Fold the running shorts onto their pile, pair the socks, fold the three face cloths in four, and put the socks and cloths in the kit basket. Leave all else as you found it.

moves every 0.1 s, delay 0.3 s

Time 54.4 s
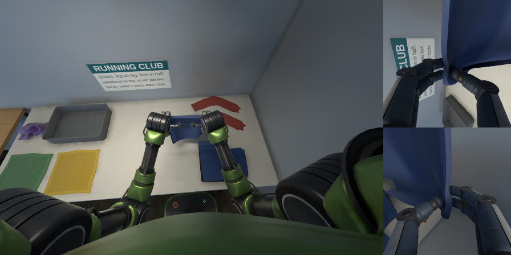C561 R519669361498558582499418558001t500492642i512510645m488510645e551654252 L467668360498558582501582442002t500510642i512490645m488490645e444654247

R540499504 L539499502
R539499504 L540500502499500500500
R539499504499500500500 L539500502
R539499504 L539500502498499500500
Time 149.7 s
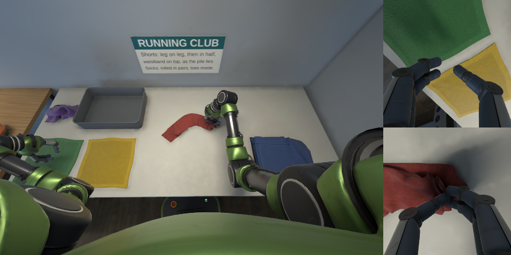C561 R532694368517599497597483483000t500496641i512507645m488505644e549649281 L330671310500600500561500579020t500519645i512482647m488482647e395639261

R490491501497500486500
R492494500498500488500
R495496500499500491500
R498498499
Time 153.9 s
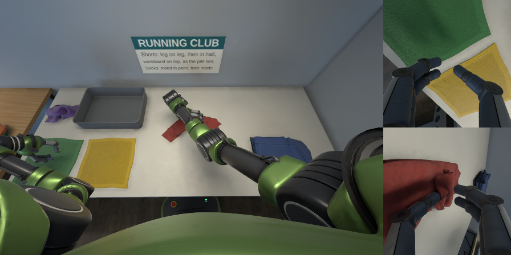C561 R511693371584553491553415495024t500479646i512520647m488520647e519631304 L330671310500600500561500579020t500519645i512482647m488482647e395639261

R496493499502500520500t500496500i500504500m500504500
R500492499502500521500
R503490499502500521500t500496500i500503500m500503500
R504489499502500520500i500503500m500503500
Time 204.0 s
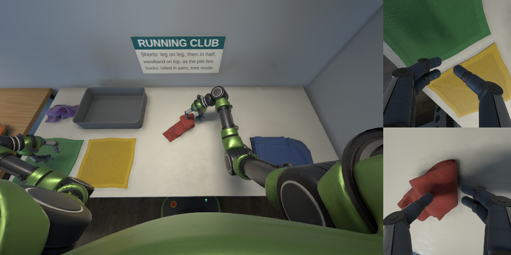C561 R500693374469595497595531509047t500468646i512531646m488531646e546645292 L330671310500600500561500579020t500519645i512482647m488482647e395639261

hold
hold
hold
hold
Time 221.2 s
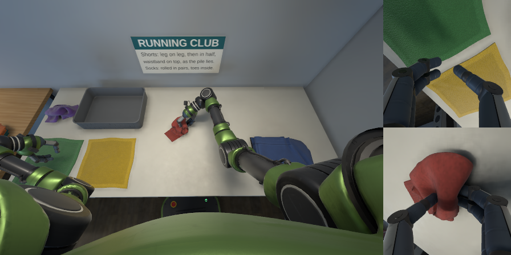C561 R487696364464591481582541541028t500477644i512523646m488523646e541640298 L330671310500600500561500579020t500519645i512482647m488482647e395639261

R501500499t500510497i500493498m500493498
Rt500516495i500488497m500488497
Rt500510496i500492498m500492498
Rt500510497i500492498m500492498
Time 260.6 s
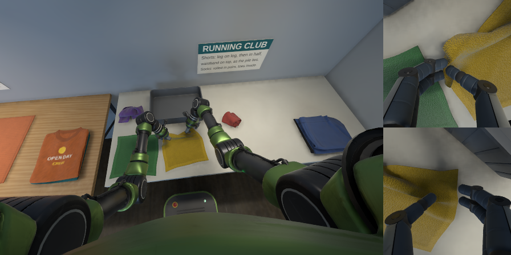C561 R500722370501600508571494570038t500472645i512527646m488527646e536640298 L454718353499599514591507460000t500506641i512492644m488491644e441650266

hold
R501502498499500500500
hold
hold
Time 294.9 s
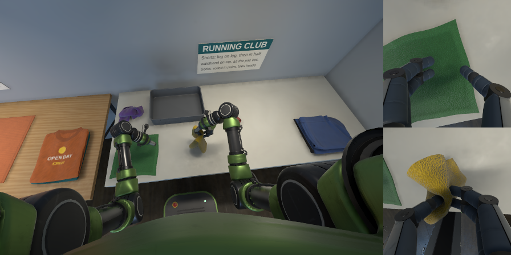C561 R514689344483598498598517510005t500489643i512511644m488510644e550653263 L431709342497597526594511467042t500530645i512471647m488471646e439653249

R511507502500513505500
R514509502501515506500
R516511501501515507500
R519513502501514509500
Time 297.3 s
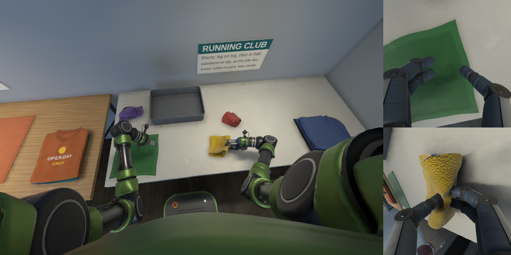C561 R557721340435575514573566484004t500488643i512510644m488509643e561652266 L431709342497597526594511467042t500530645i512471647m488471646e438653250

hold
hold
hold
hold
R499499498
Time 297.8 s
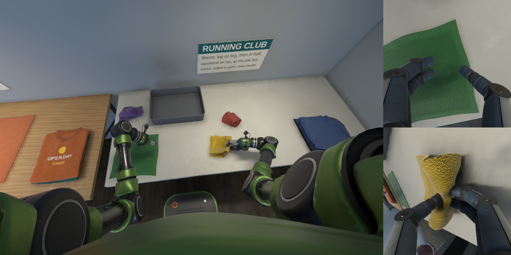C561 R559723340435574514573567485004t500488643i512509644m488509643e563652268 L431709342497597526594511467042t500530645i512471647m488471646e439653250

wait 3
R500500499
Rt500526484i500482491m500483492
R500501500t500525486i500483492m500484493
R500501500t500524487i500484493m500485494
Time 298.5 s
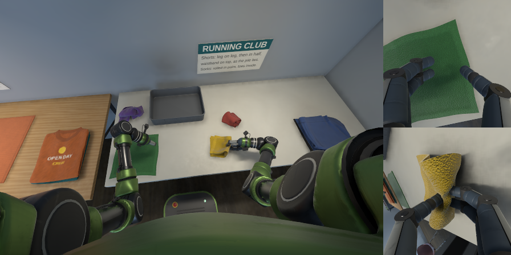C561 R558723339435574514573567484004t500488643i512509644m488509643e563652267 L431709342497597526594511467042t500530645i512471647m488471646e439653250

Rt500518492i500489496m500490497
Rt500504498i500501500m500501501
Rt500495501i500508502m500508502
R500500498499499500500t500492501i500509502m500510502
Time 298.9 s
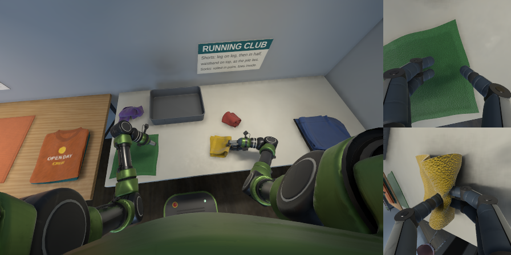C561 R558723340435574514573567485005t500488644i512509644m488509644e563652268 L431709342497597526594511467042t500530645i512471647m488471646e438653250

R500499498t500490502i500511502m500512502
R500499499500500499500t500492501i500507501
R500498499t500494500i500506500
R501497499500500498500m500503500
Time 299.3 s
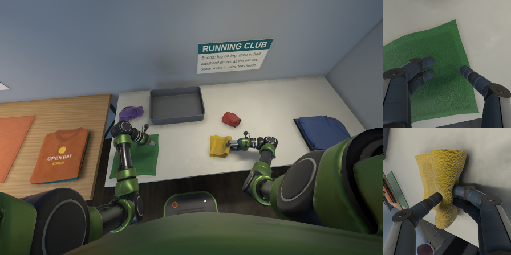C561 R559723340435574513573567484018t500482645i512517646m488517646e563652268 L431709342497597526594511467042t500530645i512471647m488471646e439653250

R503495498499500497500t500496500i500504500m500504500
R506492498499500496500i500504500m500504500
R510487497499500494500t500497500
R515482496499500492500m500502500
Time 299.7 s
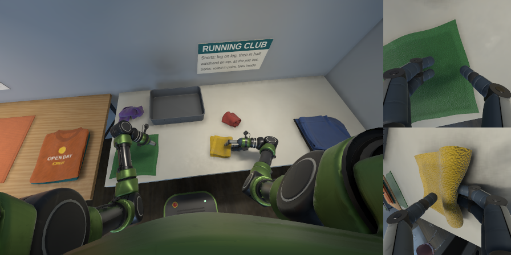C561 R559723339435575513574566484032t500475645i512524647m488524647e563652267 L431709342497597526594511467042t500530645i512471647m488471646e438653249

R514477496498500490500
R512474497498500488500
R506473498499498487500
R501473498501496486500
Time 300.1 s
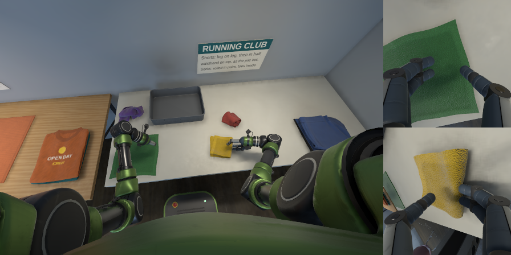C561 R563718338442581512579559483039t500471645i512528647m488528647e561652265 L431709342497597526594511467042t500530645i512471647m488471646e438653249

R498475499503493487500
R497478499503492487500
R497482500503492489500
R496485500503493490500
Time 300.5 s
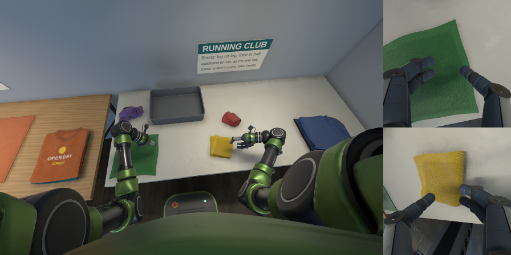C561 R565709338456589510588545485040t500471645i512528647m488528647e557653260 L431709342497597526594511467042t500530645i512471647m488471646e438653250

R497488500503494492500
R497491499503495494500
hold
R499497499501498499500
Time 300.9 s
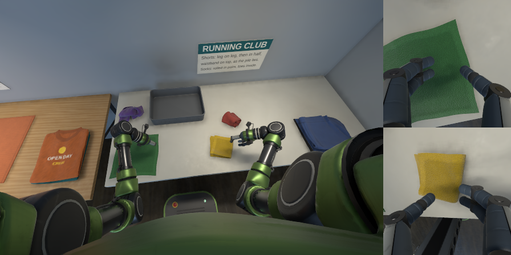C561 R565703338468594510594533496040t500471645i512528647m488528647e555654258 L431709342497597526594511467042t500530645i512471647m488471646e439653250

hold
hold
hold
L500499499
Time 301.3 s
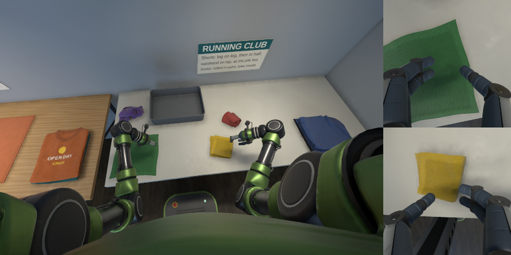C561 R564701338471595511596529500040t500471645i512528647m488528647e554654257 L431709342497597526594511467042t500530645i512471647m488471646e439653250

R500495499e500495501 L500495499e500495501
R500487499e500487501 L500487499e500487501
R500477499e500479501 L500477499e500479501
R500470499e500475501 L500470499e500475501
R500469499e500474501 L500469499e500474501
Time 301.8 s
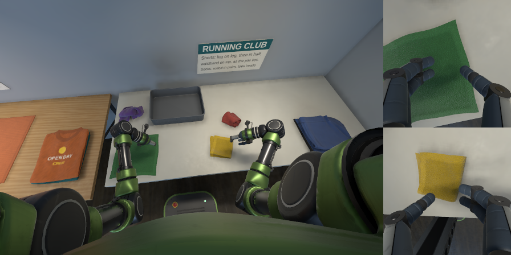C561 R564701338471595511596529500040t500471645i512528647m488528647e555654257 L431709342497597526594511467042t500530645i512471647m488471646e439654250

R500471499e500474501 L500471499e500474501
R499473499e500474501 L500473499e500474501
R499476499e500474501 L500476499e500474501
R500482499e500476501 L499482499e500476500
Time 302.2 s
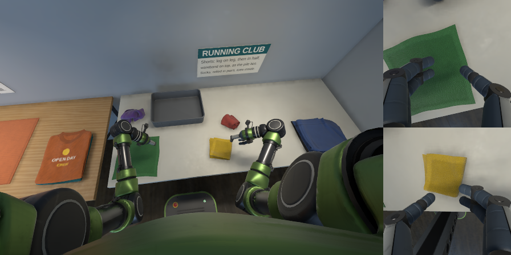C561 R564700338471595511596529500040t500471645i512528647m488528647e555654257 L431707342497597526594511467042t500530645i512471647m488471646e439653250

hold
hold
hold
hold
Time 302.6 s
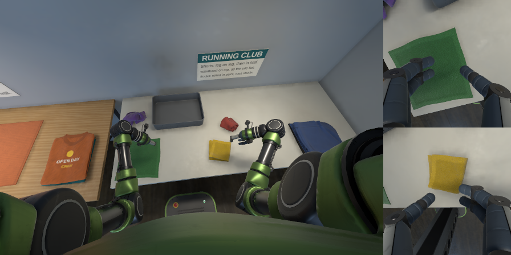C561 R564701338471595511596529500040t500471645i512528647m488528647e555655257 L431708342497597526594511467042t500530645i512471647m488471646e439654250

hold
B500501500
B499508500
B499519500
R497498498 B498531499
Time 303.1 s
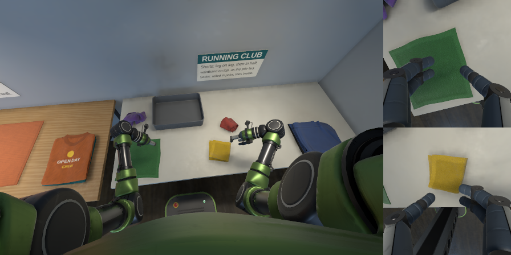C561 R564701338471595511596529500040t500471645i512528647m488528647e555654257 L431709342497597526594511467042t500530645i512471647m488471646e439653249

B497542499
B496551500
B496557500
B496560499
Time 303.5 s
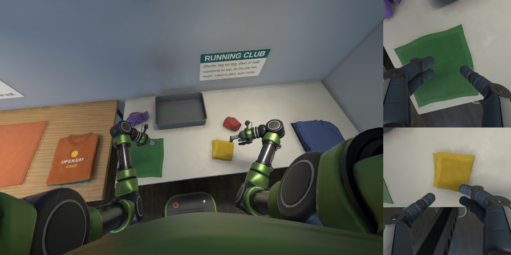C561 R562702338471595510596529500040t500471645i512528647m488528647e554654257 L429709341497597526594512467042t500530645i512471647m488471646e438653249

B495561499
R502500500 B495560499
L502499499 B496557499
B497552499
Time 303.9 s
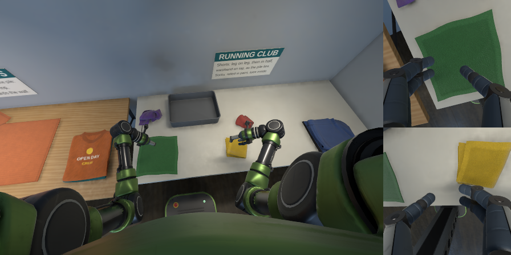C561 R565701338471595511596529500040t500471645i512528647m488528647e559654258 L431709342498597526594511467042t500530645i512471647m488471646e443653250

B497545500
B497535500
B498524500
B499512500
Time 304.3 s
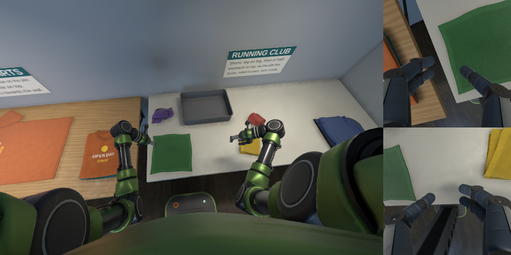C561 R565701339471595511596529500040t500471645i512528647m488528647e558654258 L431709342498597526594511467042t500530645i512471647m488471646e442653250

hold
hold
hold
hold
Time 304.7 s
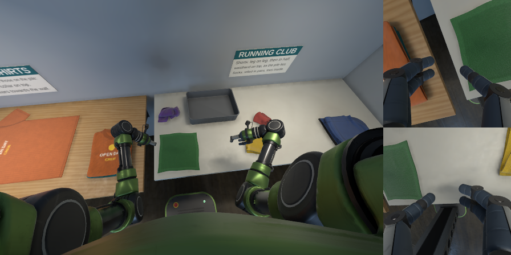C561 R566701339472595511596528500040t500471645i512528647m488528647e557654258 L432709342498597526594511467042t500530645i512471647m488471646e441653250

hold
R496499498t500499500i500501500 Lm500499500
R493501499502498498500 L499501499500501500500
R490504499505495495500t500498500i500502500m500502500 L502503499500502501500t500501500i500499499m500498500
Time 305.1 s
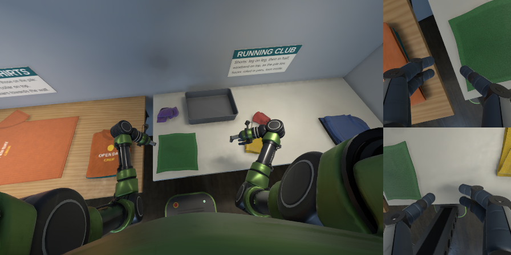C561 R564701338471595511596529500040t500471645i512528647m488528647e553654257 L430709341497597526594512467042t500530645i512471647m488471646e437653249

R484507500507492492500t500499500 L504505499500504503500
R478509500509490490500t500498500i500502500m500502500 L505507499500506503500t500502500i500498499m500498500
R473511500509488489500 L505508498501507503500i500499500
R470512500509487489500t500498500i500502500m500502500 L504510498501507503500t500502500i500498500m500498500
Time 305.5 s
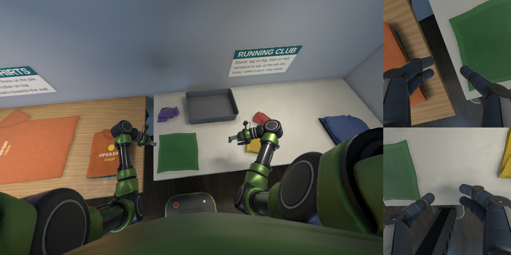C561 R562702338474596513597525504042t500470645i512529647m488529647e554654256 L431710342497597526593512466043t500531645i512471647m488470646e439653250

R469514500509486489500 L505511498500507503500
R470514500509486489500t500498500i500502500m500502500 L506511499500508503500t500502500i500498500m500498500
R470515500507485490500m500502500 L506511499500508503500
R469516501506485490500t500498500i500502500m500502500 L507512499500509503500t500502500i500498500m500498500
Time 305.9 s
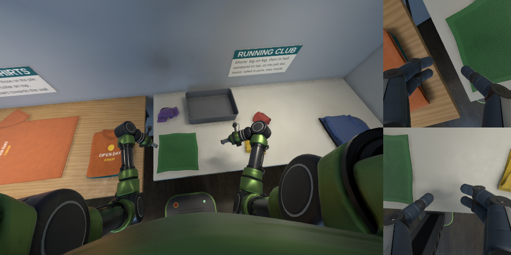C561 R553707339485597520597511521045t500468645i512531647m488531647e551654250 L433713341495596527589516458047t500533645i512469646m488469646e439653250

R468517501506484491500i500502500 L507513499500510502500
R467518501505484491500t500498500i500502500m500502500 L508514498500510502500t500502500i500498500m500498500
R467519500504483492500i500502500 L508515498500511502500
R466520500503483493500t500498500i500502500m500503500 L508516498500511502500t500502500i500498500m500498500
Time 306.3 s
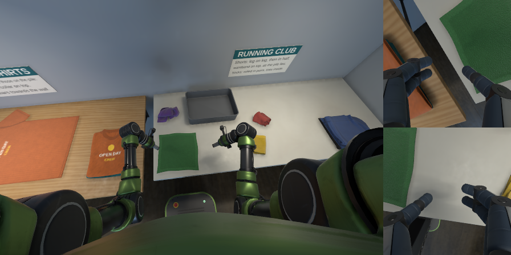C561 R542712340494596526592495539049t500466645i512532647m488533647e550654247 L435717341495596527584519449050t500534645i512467646m488467646e439653250

R466521501503482494500i500502500m500502500 L509516498500512502500
R466521502502481495500t500498500i500502500m500502500 L509517498499512502500i500498500m500498500
R466520501499481496500 L511517498498513502500t500501500
R466519501497481496500t500498500i500502500m500502500 L511516498498513502500t500502500i500498500
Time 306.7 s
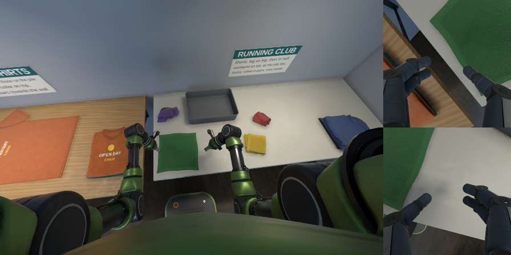C561 R530719341498595530581484556053t500464645i512534647m488535647e551654248 L438723341496596528576521438054t500536645i512465646m488465646e440653252

R467518501495482496500 L512515498496513501500
R468518501494482496500t500498500i500502500m500502500 L512514498494513501500m500498500
R470518501492483496500 L512514498493512502500
R471518502491483496500 L511515498492512502500t500501500i500499500
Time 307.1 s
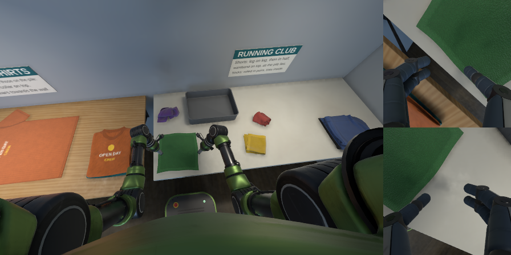C561 R518727342497596528564480574056t500463645i512536647m488536647e551654255 L442729341498597526564521426056t500538645i512464646m488464646e440653255

R474521502490484495500 L510518498491512502500
R477524502490485495500 L508521499490512501500
R483527502490487496500 L505524501491510501500
R489528502491490497500 L503526501492507501500i500499501
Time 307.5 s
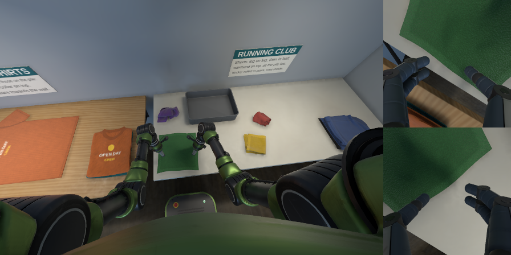C561 R507734342497598518546485588059t500461645i512537647m488537647e546652267 L446735340499598517552515416059t500539645i512463646m488462646e440651261

R494525501493493498500 L501524500493505501500
R497519500495495498500 L500520500495503500500
R499511499 L500511500
L500504499499500500500
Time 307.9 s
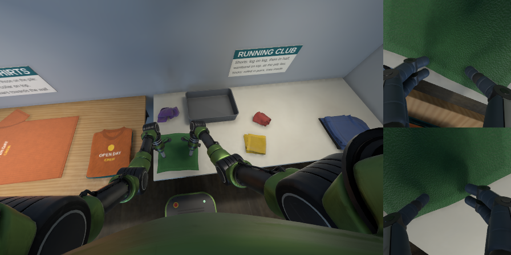C561 R501744343500600506532494595059t500461645i512537647m488537647e537647284 L448744340499600506541506409059t500539645i512462646m488462646e441647274

hold
R501502498t500499501 Lm500500501
Lt500500501
Rt500500501
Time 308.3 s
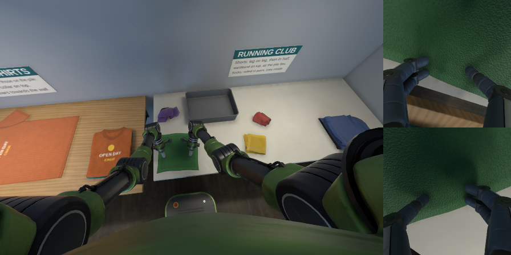C561 R500748343501600503528497596059t500462645i512538647m488538647e533642294 L447748340499600503540503408060t500539645i512462647m488462646e441643283

Rt500506500i500495500m500495500 Lt500492499i500506499m500506499
Rt500512498i500491499m500491499 Lt500484497i500512498m500512498
Rt500516497i500488498m500488498 Lt500478495i500516497m500516497
Rt500512498i500491499 L500502499t500485497m500512498
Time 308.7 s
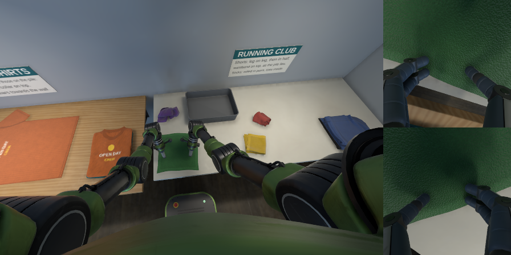C561 R500748343501600502528497596059t500462645i512538647m488538647e533642294 L447748340499600502540502408060t500539645i512462647m488463647e441643284

Ri500494500m500494500 Lt500493500i500507500m500507500
Rt500502501 Lt500500502
Rt500500502 Lm500501501
Rt500499501 Lt500502502i500500501m500500501
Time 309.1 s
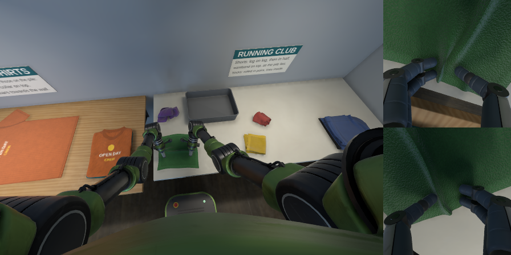C561 R500748343501600503528497596034t500476643i512527645m488527645e533642294 L447748340499600503540503408026t500520641i512476644m488477644e441643283

Rt500496501i500501501m500501501 Lt500505502i500497501m500497501
Rt500492501i500505501m500505501 Lt500510502i500493501m500492501
Rt500489501i500508501m500508501 Lt500514502i500490502m500489502
Rt500490501i500508500m500508500 Lt500514502i500490502m500489502
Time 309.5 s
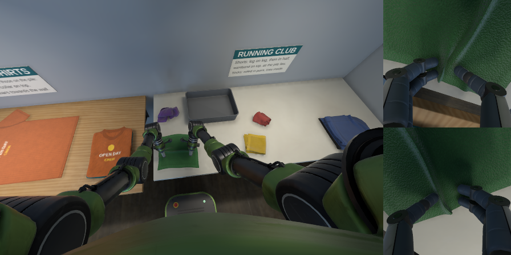C561 R500748343501600503528497596032t500477644i512525646m488525646e533642293 L447748341499600503540503408025t500520643i512477645m488478645e441643283

Rt500491501i500507500m500508500 Lt500513501i500491501m500491501
Rt500493501i500506500m500506500 Lt500510501i500493500m500493500
Rt500494501m500505501 Lt500508501i500494500m500494500
Rt500498501i500502501m500502501 Lt500504501i500498500m500498500
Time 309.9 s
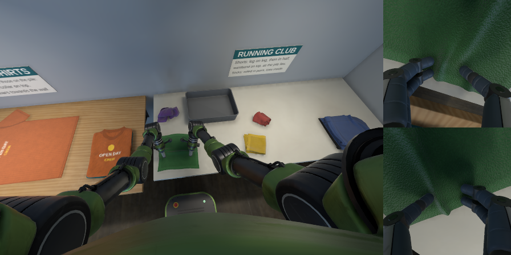C561 R500748343501600503528497596046t500468645i512532646m488531646e533642294 L447748341499600503540503408044t500531645i512469646m488469647e441643283

Rt500509499i500493500m500493500 Lt500492499i500507499m500508499
Rt500520495i500484497m500484497 Lt500480495i500517497m500517497
Rt500530490i500476494m500476494 Lt500469490i500525494m500525494
Rt500523492i500480495m500480495 Lt500474491i500522495m500521495
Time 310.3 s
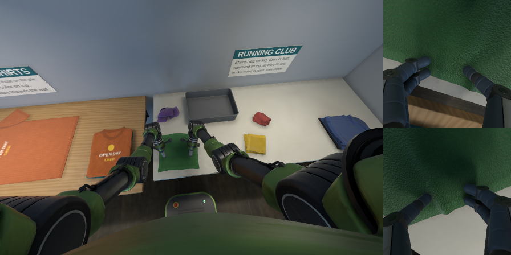C561 R500748343501600503528497596054t500465645i512536646m488536647e533642294 L447748341499600503540503408054t500535645i512464646m488465646e441643284

Rt500510498i500489498m500489498 Lt500487497i500513498m500512498
Rt500498504i500498502m500498502 Lt500500503i500504501m500504501
Rt500495505i500501503m500502503 Lt500504504i500500502m500500502
Rt500495504i500502502 Lt500504504i500499502m500499502
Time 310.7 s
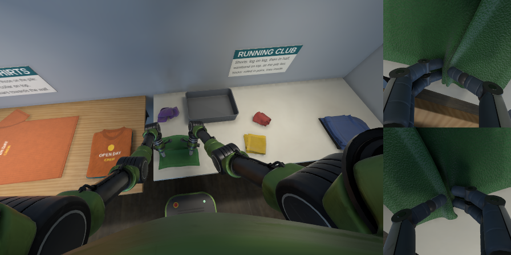C561 R501748343501600503528497596005t500492637i512514642m488514642e533642293 L447748340499600503540503408005t500509637i512487642m488487642e441643283

Rt500493503i500505502m500505502 Lt500507503i500495502m500496502
Rt500487503i500511502m500511502 Lt500513503i500489502m500489502
Rt500483503i500514502m500514502 Lt500517503i500485502m500485502
Rt500484502i500513502m500514502 Lt500516503i500485502m500485502
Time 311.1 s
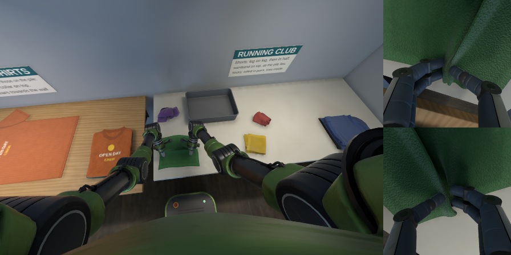C561 R501748343501600503528497596009t500488642i512514644m488514644e533642293 L447748340499600503540503408008t500512641i512487644m488487644e441643283

Rt500486501i500511501m500511501 Lt500513502i500488502m500487502
Rt500489501i500508501m500508501 Lt500510501i500490501m500490501
Rt500491501i500506500m500506500 Lt500508501i500493501m500493501
Rt500499501i500500501m500499500 Lt500504500i500497500m500497500
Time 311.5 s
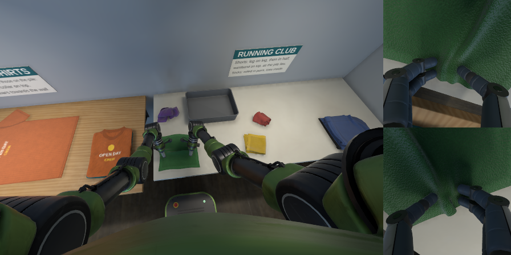C561 R500748343501600503528497596036t500474645i512527646m488527646e533642293 L447748341499600503540503408036t500527645i512474646m488474646e441643283

Rt500510498i500491498m500491498 Lt500490498i500509499m500509499
Rt500523493i500481495m500481495 Lt500477494i500519496m500519496
Rt500533486i500473491m500474492 Lt500467487i500527492m500527492
Rt500524490i500480494m500480494 Lt500474489i500522493m500522493
